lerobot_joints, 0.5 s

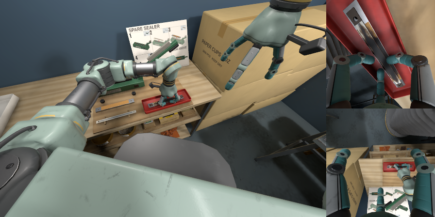R joints 114 36 -80 106 -116 136 114, 423 -161 329, 0 0 -100, 0 100 0, 142, tips 0 -82 147, 71 41 147, -71 41 147. L joints 77 22 -86 95 -138 112 67, 493 75 23, -2 3 -100, 86 52 0, 30, tips 0 23 132, 20 -12 132, -20 -11 132. Torso joints 360. Base. Camera 97 14 543, 55 12 -83, 21 -98 0
{"right_j1.pos": 113.5, "right_j2.pos": 36.0, "right_j3.pos": -79.7, "right_j4.pos": 105.7, "right_j5.pos": -115.5, "right_j6.pos": 136.3, "right_j7.pos": 114.1, "right_grip.pos": 100, "right_thumb_x.pos": 0.0, "right_thumb_y.pos": -81.8, "right_thumb_z.pos": 146.7, "right_index_x.pos": 70.7, "right_index_y.pos": 40.8, "right_index_z.pos": 146.7, "right_middle_x.pos": -70.7, "right_middle_y.pos": 40.8, "right_middle_z.pos": 146.7, "left_j1.pos": 77.2, "left_j2.pos": 21.9, "left_j3.pos": -86.3, "left_j4.pos": 94.9, "left_j5.pos": -138.1, "left_j6.pos": 111.9, "left_j7.pos": 67.2, "left_grip.pos": 21, "left_thumb_x.pos": 0.0, "left_thumb_y.pos": 23.0, "left_thumb_z.pos": 132.2, "left_index_x.pos": 20.1, "left_index_y.pos": -11.7, "left_index_z.pos": 132.3, "left_middle_x.pos": -19.8, "left_middle_y.pos": -11.3, "left_middle_z.pos": 132.1, "t1.pos": 359.9, "forward.pos": 0.0, "left.pos": 0.0, "turn_left.pos": 0.0}

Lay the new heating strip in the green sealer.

{"right_j1.pos": 113.5, "right_j2.pos": 35.9, "right_j3.pos": -79.7, "right_j4.pos": 105.7, "right_j5.pos": -115.5, "right_j6.pos": 136.3, "right_j7.pos": 114.1, "right_grip.pos": 100, "right_thumb_x.pos": 0.0, "right_thumb_y.pos": -81.8, "right_thumb_z.pos": 146.7, "right_index_x.pos": 70.7, "right_index_y.pos": 40.8, "right_index_z.pos": 146.8, "right_middle_x.pos": -70.7, "right_middle_y.pos": 40.8, "right_middle_z.pos": 146.8, "left_j1.pos": 80.2, "left_j2.pos": 25.8, "left_j3.pos": -85.4, "left_j4.pos": 100.9, "left_j5.pos": -136.2, "left_j6.pos": 114.8, "left_j7.pos": 67.7, "left_grip.pos": 22, "left_thumb_x.pos": 0.0, "left_thumb_y.pos": 23.1, "left_thumb_z.pos": 132.3, "left_index_x.pos": 20.0, "left_index_y.pos": -11.4, "left_index_z.pos": 132.3, "left_middle_x.pos": -21.0, "left_middle_y.pos": -12.0, "left_middle_z.pos": 132.0, "t1.pos": 359.9, "forward.pos": 0.0, "left.pos": 0.0, "turn_left.pos": 0.0}
